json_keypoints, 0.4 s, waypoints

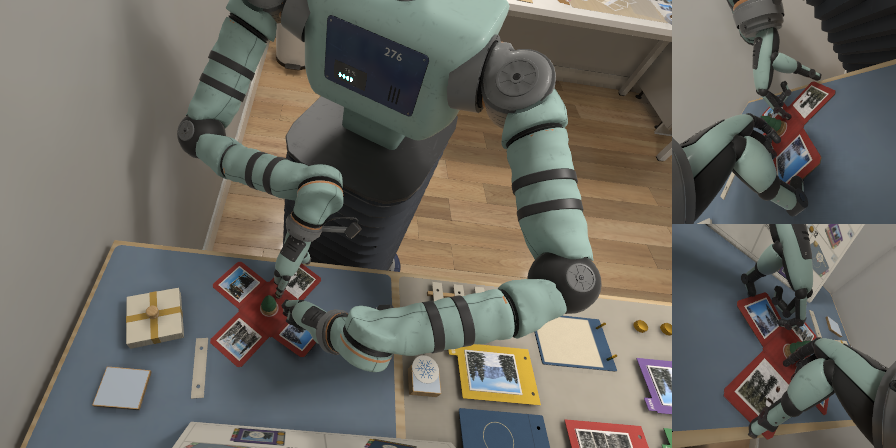R 382 35 817, -10 0 -100, 99 -8 -10, 55, tips 13 -10 103, 12 78 106, 5 36 63. L 457 111 822, -1 -7 -100, 11 99 -7, 34, tips 12 -7 93, 12 -71 93, 5 -37 62. Base. Camera 719 220 1528, -56 -20 -80, -49 86 13
{"right": {"points": [393.8, 34.4, 936.5, 345.1, 37.8, 820.6, 419.7, 31.6, 813.4], "thumb": [12.6, -10.5, 103.2], "index": [12.5, 78.4, 106.0], "middle": [4.8, 36.2, 62.8]}, "left": {"points": [457.6, 119.4, 941.6, 459.9, 138.1, 819.9, 453.8, 84.1, 823.8], "thumb": [12.3, -6.6, 92.9], "index": [12.3, -70.7, 92.8], "middle": [5.0, -36.6, 62.0]}, "base": [0.0, 0.0, 0.000]}

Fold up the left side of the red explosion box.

{"right": {"points": [393.9, 34.9, 933.4, 345.0, 38.2, 817.7, 418.8, 32.3, 810.3], "thumb": [12.5, -10.1, 103.1], "index": [14.5, 77.8, 106.0], "middle": [5.2, 36.2, 63.4]}, "left": {"points": [456.0, 99.1, 969.1, 457.8, 117.5, 847.8, 451.5, 66.0, 851.0], "thumb": [13.6, -10.2, 90.9], "index": [12.1, -70.6, 92.8], "middle": [5.0, -37.3, 62.5]}, "base": [0.3, 0.1, -0.001]}
